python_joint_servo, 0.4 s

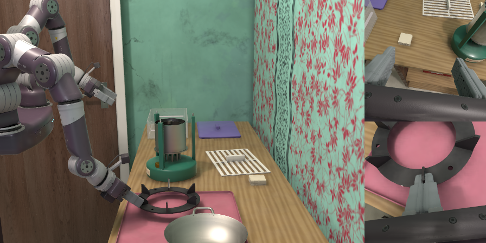R joints 30 30 67 75 117 44 9, 471 -270 55, 66 32 -68, 44 -90 1, 4. L joints 54 -9 42 135 120 48 9, 349 336 270, 82 2 -58, -2 -100 -5, 94. Torso joints 784. Base. Camera 540 -1498 602, 6 97 -24, 100 -7 -2
right.servo_j([0.527, 0.524, 1.171, 1.310, 2.047, 0.759, 0.153])
right.gripper.move(0.004)
left.servo_j([0.938, -0.161, 0.741, 2.358, 2.088, 0.843, 0.153])
left.gripper.move(0.094)
torso.move(0.784)
base.move(0.000, 0.000, 0.000)

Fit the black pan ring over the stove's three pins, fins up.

right.servo_j([0.424, 0.209, 1.122, 1.570, 2.033, 0.703, 0.282])
right.gripper.move(0.000)
left.servo_j([0.939, -0.161, 0.741, 2.359, 2.086, 0.843, 0.153])
